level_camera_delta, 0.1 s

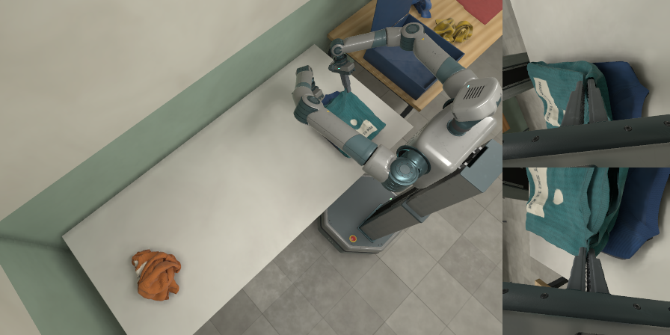R 534 1511 1022, 39 81 -43, -55 58 60, 3. L 357 1510 863, 39 82 -42, -55 58 61, 8. Base. Camera 2425, -1 94 35, 100 1 0

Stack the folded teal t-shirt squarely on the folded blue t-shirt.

R491514509498500498497 L491516509498500498496 B500500500
